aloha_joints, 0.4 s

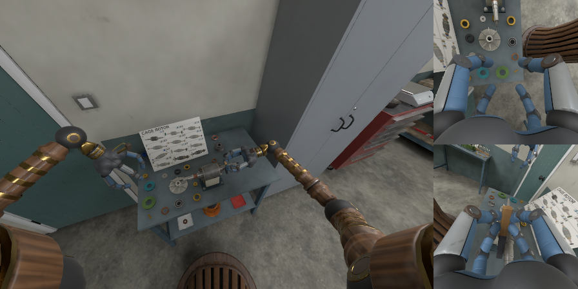R joints 55 45 -84 83 121 -80 24, 609 -57 214, -27 93 -23, 91 18 -37, 23, tips 0 -23 176, 19 5 175, 0 20 175, -22 -5 176. L joints 92 70 -89 121 95 -89 90, 493 399 284, 0 -42 -91, -47 -80 37, 79, tips 0 49 179, 50 0 179, 0 -50 179, -49 0 179. Torso joints 470. Base. Head 0 46. Camera 116 1 895, 69 0 -72, 0 -100 0
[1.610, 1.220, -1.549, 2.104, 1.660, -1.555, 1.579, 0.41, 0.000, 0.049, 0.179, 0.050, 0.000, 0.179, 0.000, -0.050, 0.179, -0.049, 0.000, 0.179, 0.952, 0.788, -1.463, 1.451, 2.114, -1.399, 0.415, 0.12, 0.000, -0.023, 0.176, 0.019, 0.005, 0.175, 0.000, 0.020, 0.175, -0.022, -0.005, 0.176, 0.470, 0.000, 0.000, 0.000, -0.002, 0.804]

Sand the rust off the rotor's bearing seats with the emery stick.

[1.610, 1.220, -1.551, 2.102, 1.659, -1.554, 1.578, 0.41, 0.000, 0.050, 0.179, 0.050, 0.000, 0.179, 0.000, -0.050, 0.179, -0.050, 0.000, 0.179, 1.048, 0.736, -1.487, 1.550, 2.072, -1.389, 0.287, 0.04, 0.002, -0.014, 0.171, 0.008, -0.012, 0.168, -0.009, 0.008, 0.168, -0.006, 0.012, 0.167, 0.470, 0.000, 0.000, 0.000, -0.004, 0.807]
